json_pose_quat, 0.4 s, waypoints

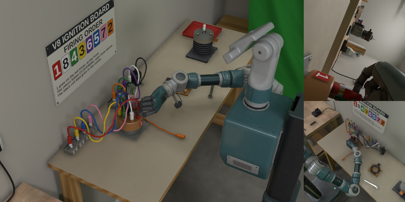R 521 -66 120, 81 54 -23, -53 84 11, 3, tips 18 34 106, 20 58 108, 7 45 62, -11 43 56, -22 42 51. Base. Camera -128 1003 1209, 36 -68 -64, -88 -48 0
{"arm": {"position": [0.521, -0.066, 0.120], "rotation": [0.581, -0.185, 0.763, 0.214], "gripper": 0.003, "thumb": [0.018, 0.034, 0.106], "index": [0.020, 0.058, 0.108], "middle": [0.007, 0.045, 0.062], "ring": [-0.011, 0.043, 0.056], "little": [-0.022, 0.042, 0.051]}, "base": [0.000, 0.000, 0.000]}

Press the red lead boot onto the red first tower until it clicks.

{"arm": {"position": [0.521, -0.066, 0.106], "rotation": [0.571, -0.163, 0.768, 0.240], "gripper": 0.000, "thumb": [0.020, 0.049, 0.097], "index": [0.021, 0.042, 0.098], "middle": [0.007, 0.044, 0.063], "ring": [-0.010, 0.043, 0.056], "little": [-0.021, 0.041, 0.052]}}
